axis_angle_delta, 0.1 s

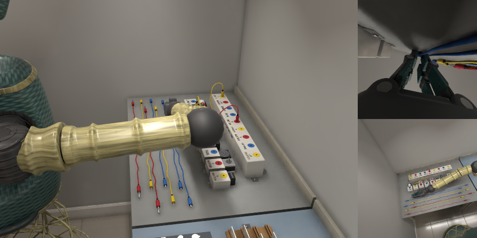R 741 272 30, 25 88 -39, -96 28 0, 12. Base. Camera 175 -1055 810, 36 78 -51, 91 -42 1

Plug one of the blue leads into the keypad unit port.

position: 0.0 -0.1 1.3; rotation: -0.01 0.25 0.97 2.1; gripper: 0.0
base: 0.0 0.0 0.0
